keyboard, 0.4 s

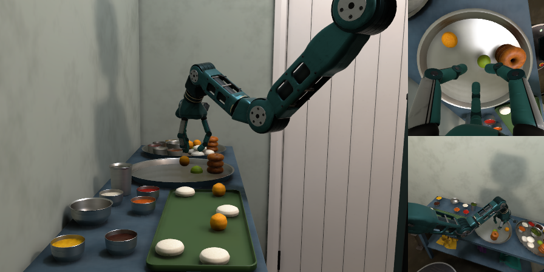R -40 239 1339, -1 100 1, 50 1 -87, 40, tips 0 -29 152, 25 14 152, -25 14 152. Base. Camera 323, 0 15 99, 100 -1 0

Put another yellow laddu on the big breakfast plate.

> d26 r2 s88 q4 x1
